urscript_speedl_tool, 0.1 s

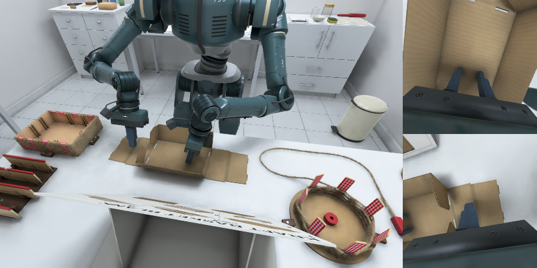R -239 483 478, -5 95 -31, -98 2 21, 0. L -40 511 446, -24 97 4, 19 1 98, 35. Base. Camera 527, 0 68 74, 100 0 0

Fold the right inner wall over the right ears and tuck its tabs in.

speedl(in_tool([0.039, 0.206, 0.031, -0.02, 0.08, -0.01]), a=5) # right
rq_move(255) # right
speedl(in_tool([0.000, 0.000, 0.000, 0.00, 0.00, 0.00]), a=5) # left
rq_move(174) # left
set_base([0.000, 0.000, 0.00])
